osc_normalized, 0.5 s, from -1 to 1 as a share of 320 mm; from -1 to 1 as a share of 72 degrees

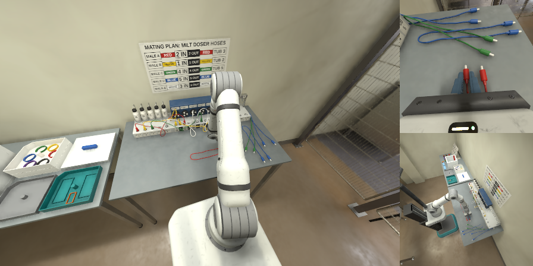R 484 -268 16, -4 -71 -70, -100 7 -1, 13. Base. Head -17 47. Camera -1 127 747, 65 -20 -73, -29 -96 0

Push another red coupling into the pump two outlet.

[0.038, 0.065, 0.201, 0.062, -0.103, -0.070, 1.00, 0.000, 0.000, 0.000, 0.000, 0.000]
